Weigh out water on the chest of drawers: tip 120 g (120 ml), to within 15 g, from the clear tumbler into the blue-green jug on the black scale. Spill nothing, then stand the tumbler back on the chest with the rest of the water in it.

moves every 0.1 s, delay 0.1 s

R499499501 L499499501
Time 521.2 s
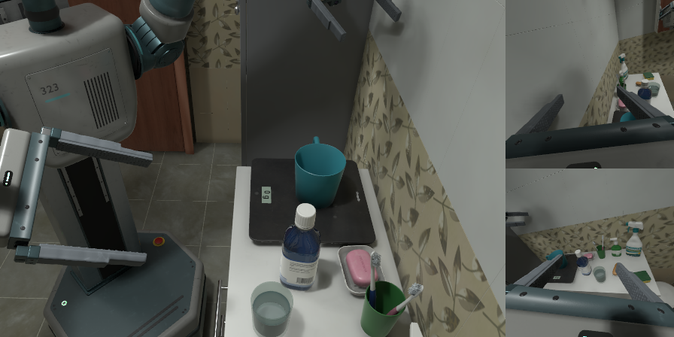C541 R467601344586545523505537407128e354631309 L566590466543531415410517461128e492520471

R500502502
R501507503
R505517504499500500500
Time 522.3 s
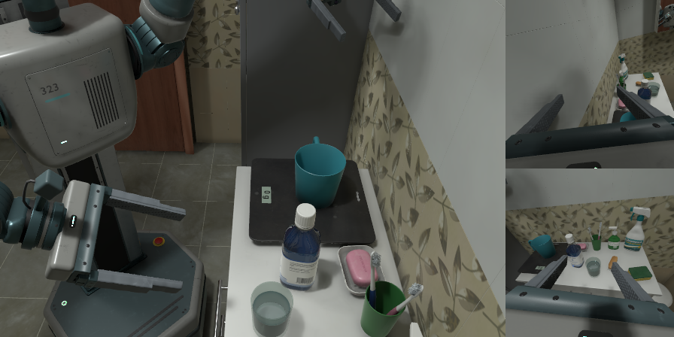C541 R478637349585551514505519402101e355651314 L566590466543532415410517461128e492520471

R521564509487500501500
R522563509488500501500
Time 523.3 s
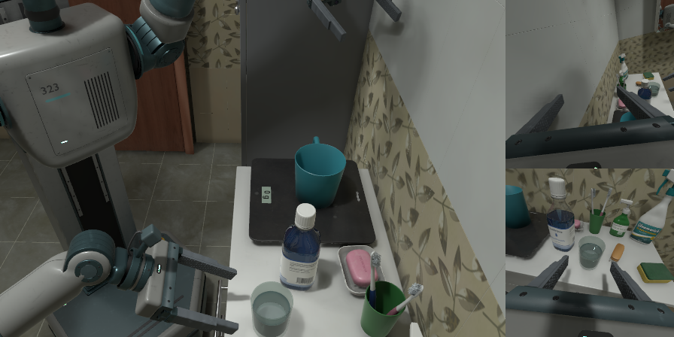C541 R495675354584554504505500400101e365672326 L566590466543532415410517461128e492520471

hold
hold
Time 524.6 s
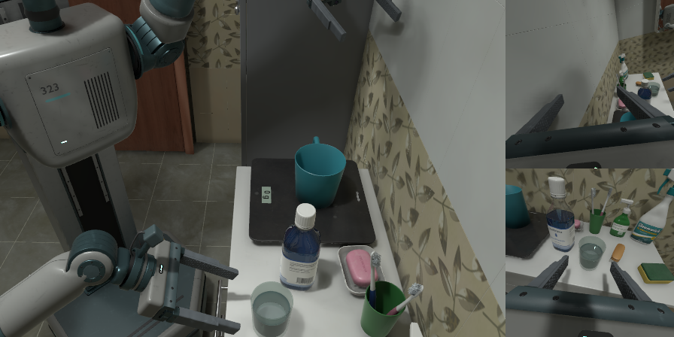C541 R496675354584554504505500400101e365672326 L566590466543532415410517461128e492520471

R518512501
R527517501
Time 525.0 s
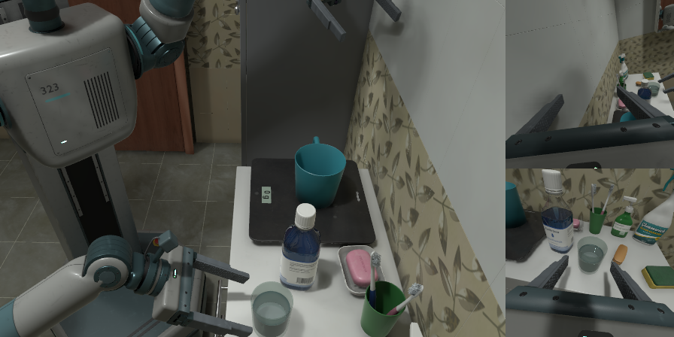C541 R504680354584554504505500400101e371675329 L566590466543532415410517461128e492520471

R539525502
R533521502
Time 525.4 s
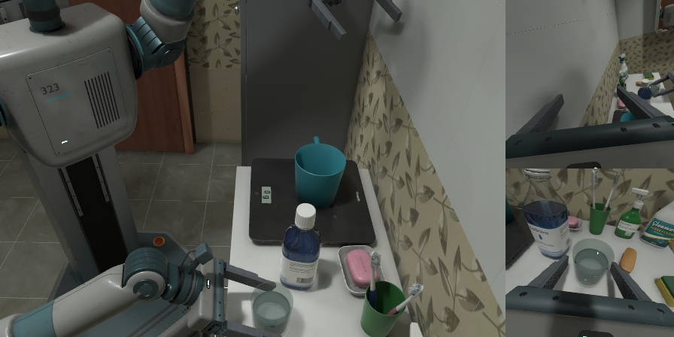C541 R517689355584554504505500400101e381678334 L566590466543532415410517461128e492520471

R508505500
hold
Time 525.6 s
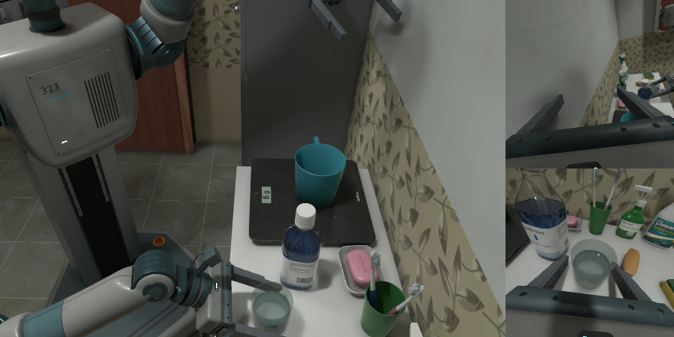C541 R518690355584554504505500400101e382679335 L566590466543532415410517461128e492520471

hold
R499499501500500500461
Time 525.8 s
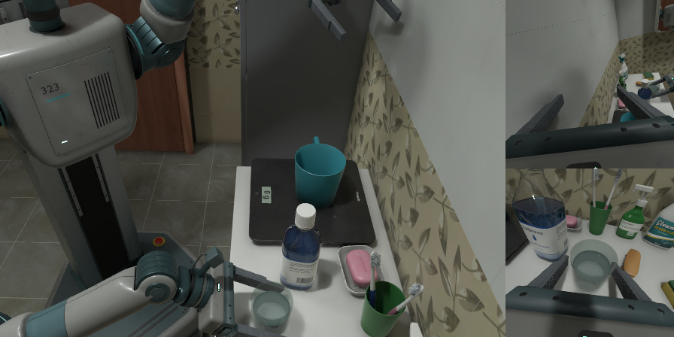C541 R518690355584554504505500400100e382679335 L566590466543532415410517461128e492520471

hold
hold
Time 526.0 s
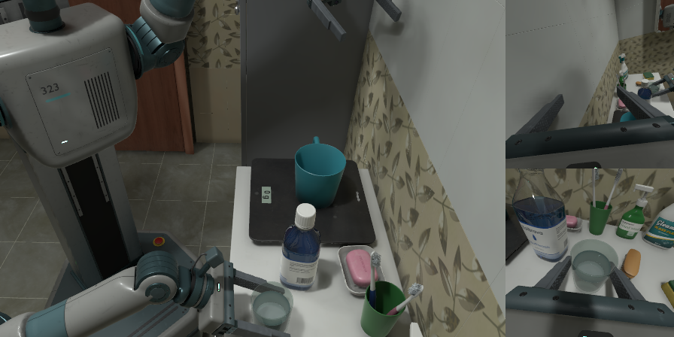C541 R518690355584554504505500400076e382679335 L566590466543532415410517461128e492520471

hold
R499498500
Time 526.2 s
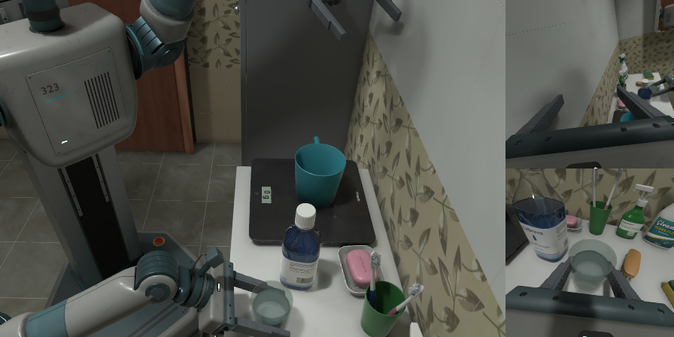C541 R518690355584554504505500400076e382679335 L566590466543532415410517461128e492520471

R499496500
R499492500
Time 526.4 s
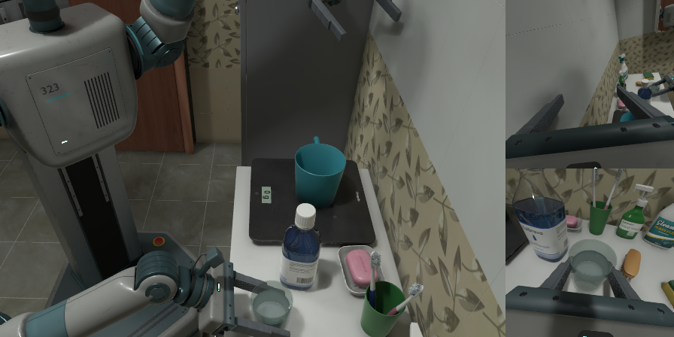C541 R518690355584554504505500400076e382679335 L566590466543532415410517461128e492520471

R499483500
R499475500e506487491
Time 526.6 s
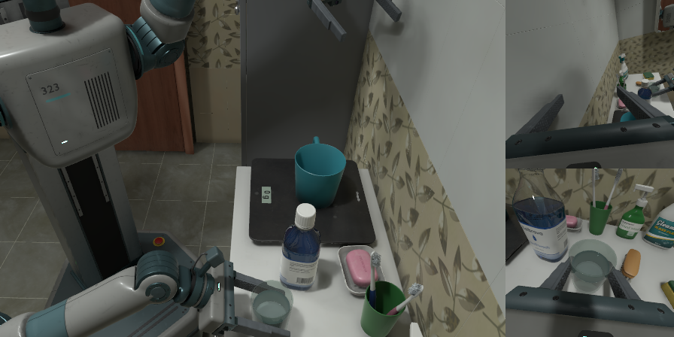C541 R518688355584554504505500400076e383678334 L567590466543532415410517461128e492520471

R499471501
R498471500
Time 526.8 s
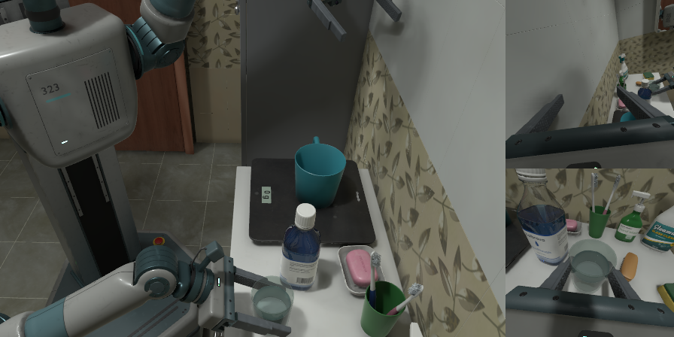C541 R518684355584554504505500400076e384675333 L566590466543532415410517461128e492520471

R499475501
R498482500
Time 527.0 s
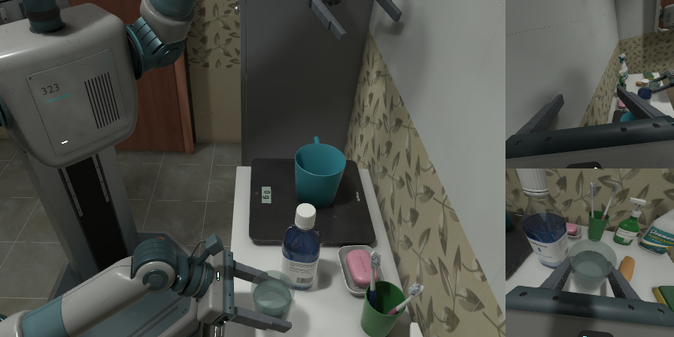C541 R518679355584554504505500400076e385673331 L566590466543532415410517461128e492520471

R499490501
R499494500
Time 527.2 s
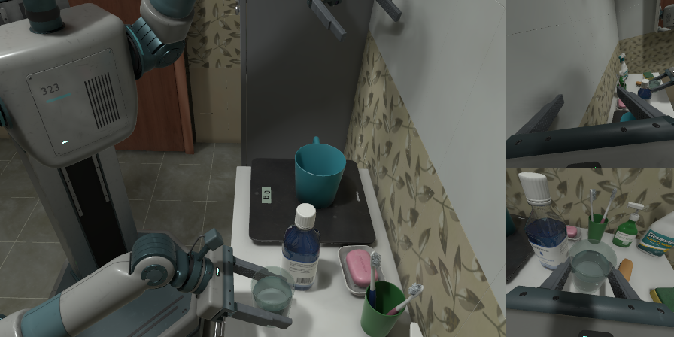C541 R518678355584554504505500400076e386672331 L566590466543532415410517461128e492520471

hold
hold
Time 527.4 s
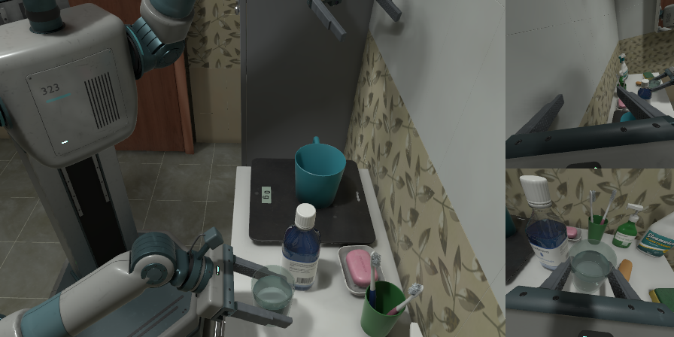C541 R519677355584554504505500400076e386672331 L566590466543532415410517461128e492520471

hold
R498494500
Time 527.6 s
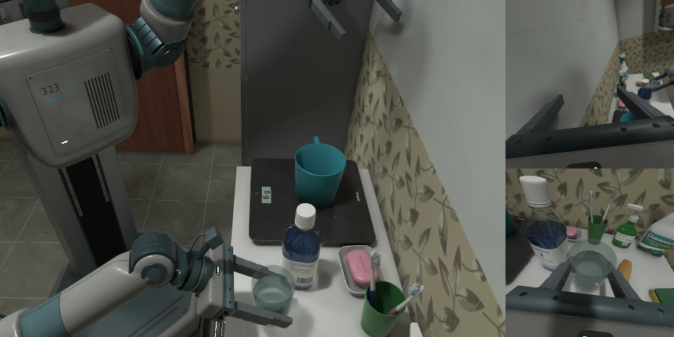C541 R519677355584554504505500400076e386672331 L566590466543532415410517461128e492520471

R498488501
R498477501
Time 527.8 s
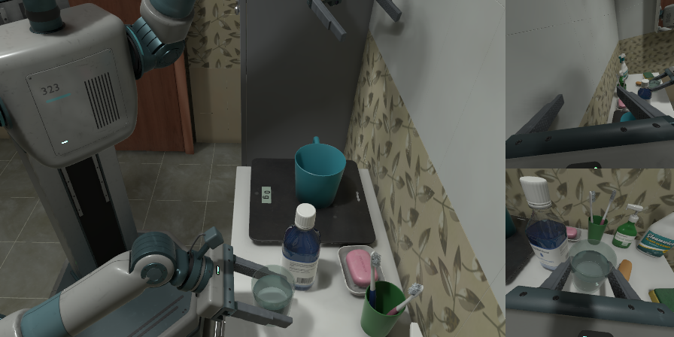C541 R518676355584554504505500400076e386672331 L566590466543532415410517461128e492520471

R499466501500499500500
R499454502500497500500
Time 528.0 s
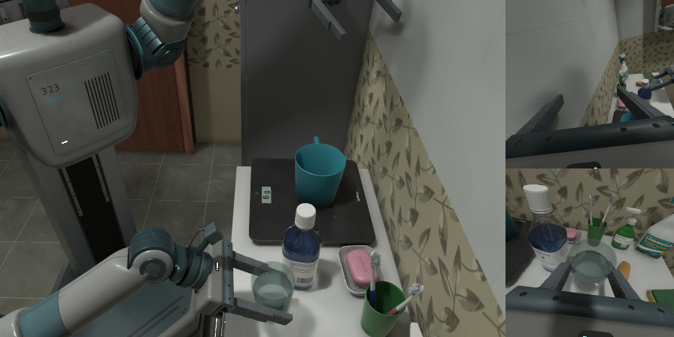C541 R518670355584554505506500400076e388670329 L566590466543532415410517461128e492520471

R500445504500494500500
R501440508500489499500
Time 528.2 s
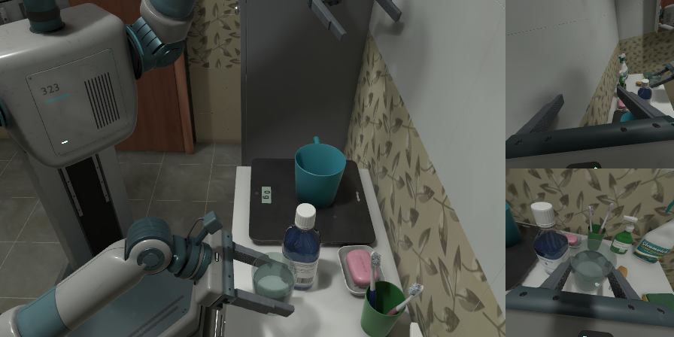C541 R519660356583554508509500400076e390664327 L566590466543532415410517461128e492520471

R503438511500484499500
R504441515500480500500
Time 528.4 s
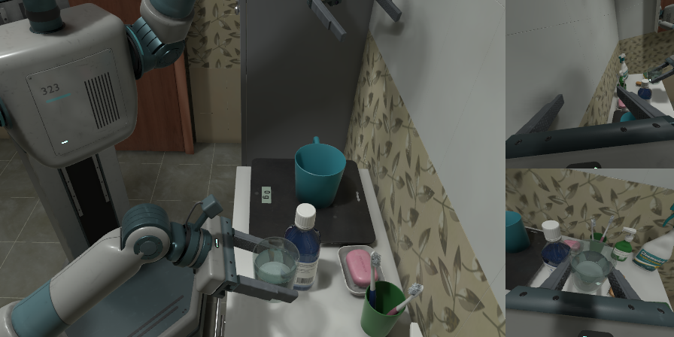C541 R519653357583554514516500401076e393658324 L566590466543531415410517461128e492520471

R506444520500479500500
R510451526500478500500
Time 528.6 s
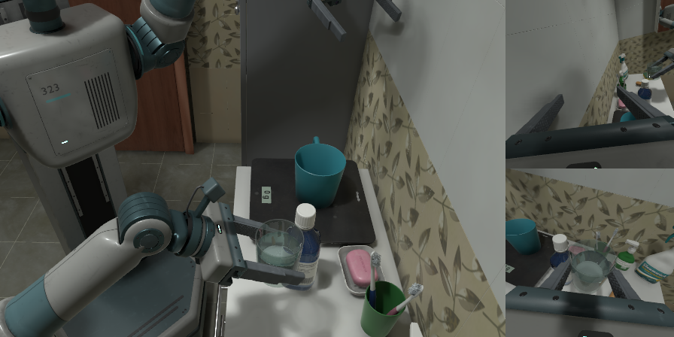C541 R520644360580555524529500404076e396650322 L566590466543531415410517461128e492520471

R514456532500478500500
R518463537498478500500
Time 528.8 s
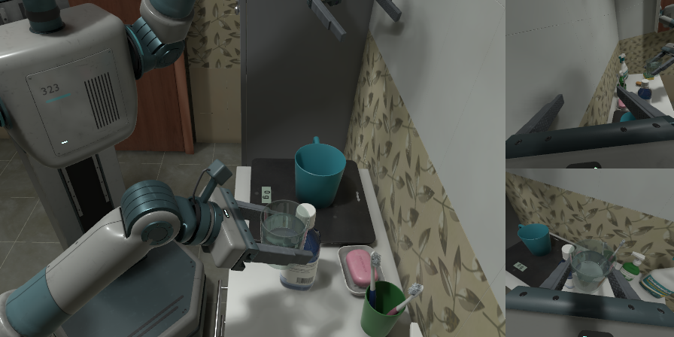C541 R523636365576555535541500409076e402644323 L566590466543532415410517461128e492520471

R520471541496479501500
R521481543493480502500
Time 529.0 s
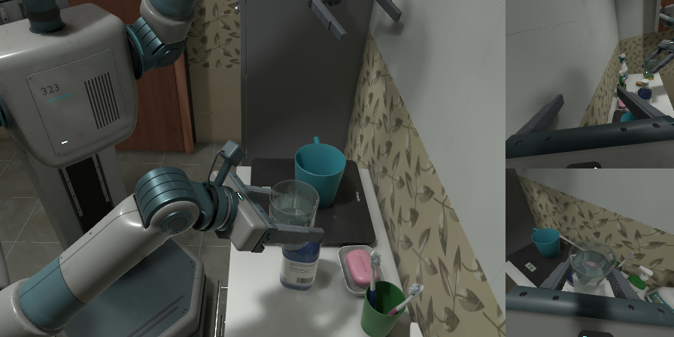C541 R526631372571556543553499415076e409639325 L566590466543532415410517461128e492520471

R521488544491481502500
R520495543490481502500
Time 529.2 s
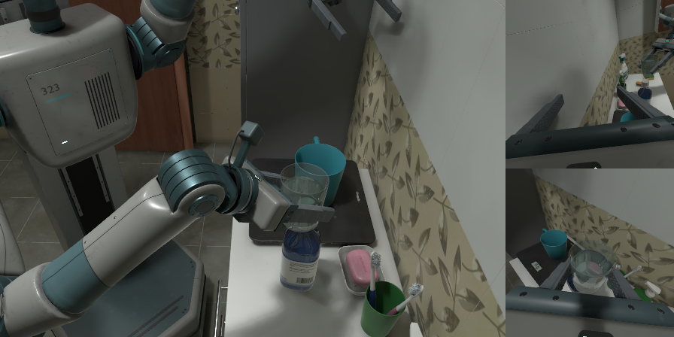C541 R530629379564559548562496422076e417634329 L567590466543532415410517461128e492520471

R520500543489482502500
R519504542489482501500
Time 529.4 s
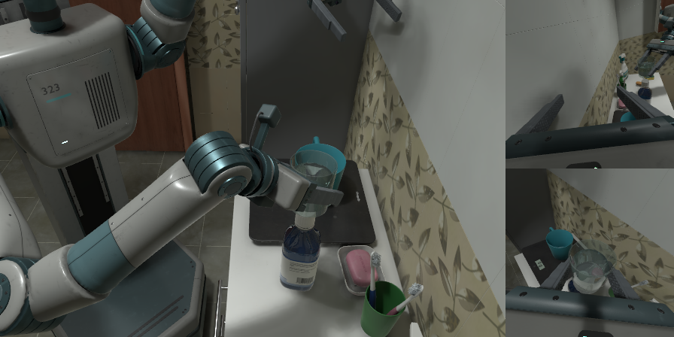C541 R534629387558563552571492430076e424629333 L567590466543532415410517461128e492520471

R519506542489482501500
R518508542489481500500
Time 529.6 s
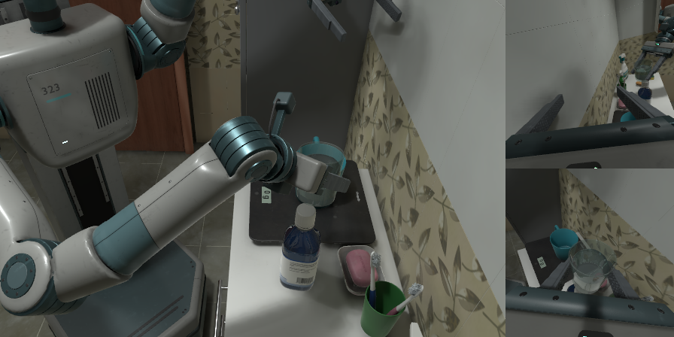C541 R538630394552567553578488439076e431626338 L567590466543532415410517461128e492520471

R518510542489481500500
R517512542489482499500
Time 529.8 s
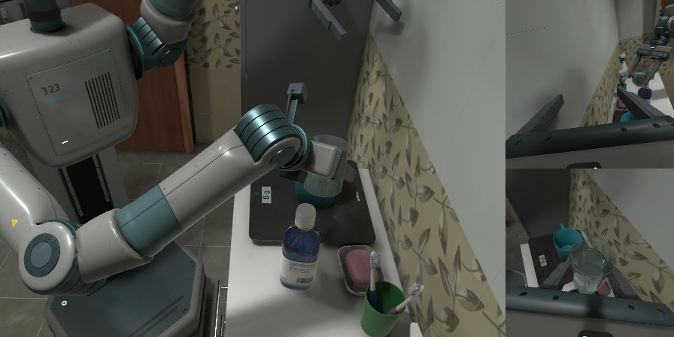C541 R542633403544571555586484452076e437623345 L567590466543532415410517461128e492520471

R517514542489482498500
R516516543488482497500
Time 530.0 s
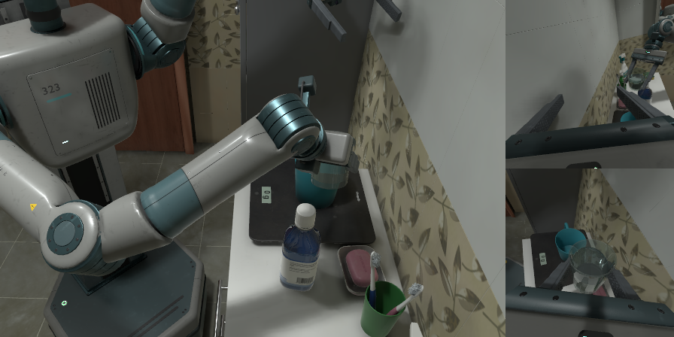C541 R544635409540574555590481460076e443620351 L567590466543532415410517461128e492520471

R514518543488482497500
R512520545489484497500
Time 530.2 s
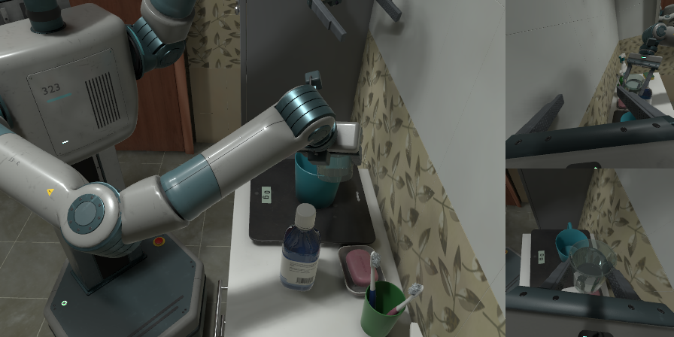C541 R547639416535577554593477472076e447618358 L567590466543532415410517461128e492520471

R510521544490486497500
R506521541493490497500
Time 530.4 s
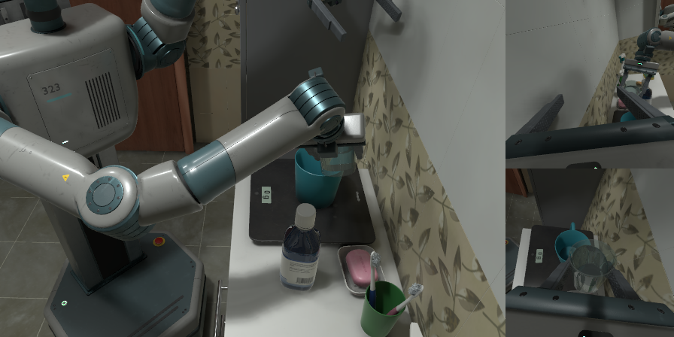C541 R550644426531580551595474484076e451617365 L567590466543531415410517461128e492520471

R502519535495494498500
R498514525
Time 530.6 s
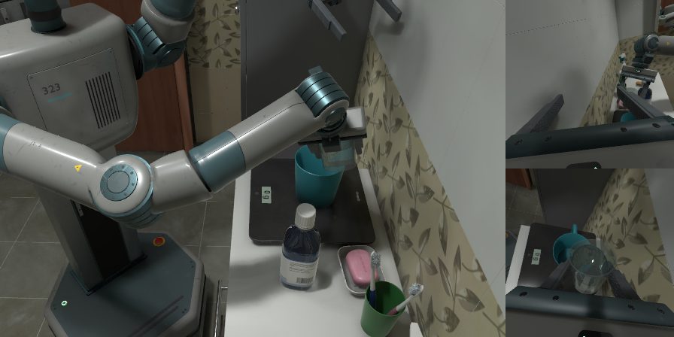C541 R551648432530581550595473488076e453618370 L567590466543531415410517461128e492520471

R496508517
R496503509
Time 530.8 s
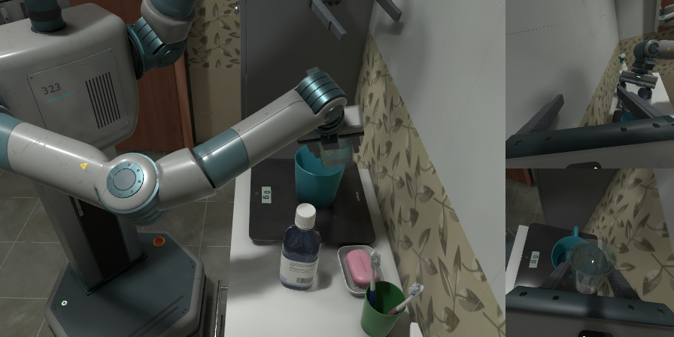C541 R550649434530581550595472488076e454619371 L567590466543532415410517461128e492520471

hold
R498499501500499500500
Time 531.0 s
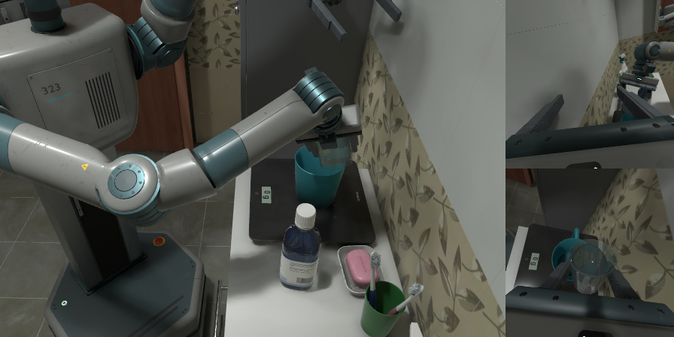C541 R550650435530581550595472488076e454620371 L566590466543532415410517461128e492520471

hold
hold
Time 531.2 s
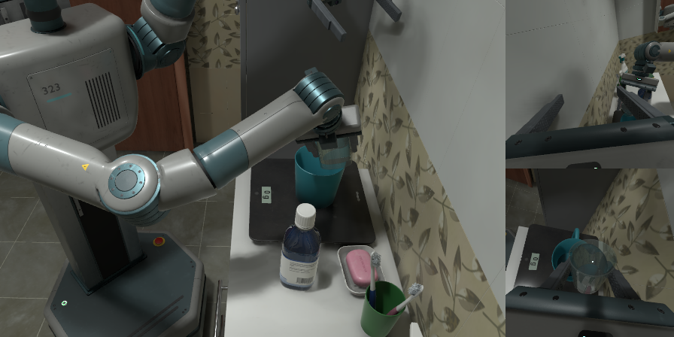C541 R550650435529581550595472489076e454620371 L567590466543532415410517461128e492520471

hold
hold
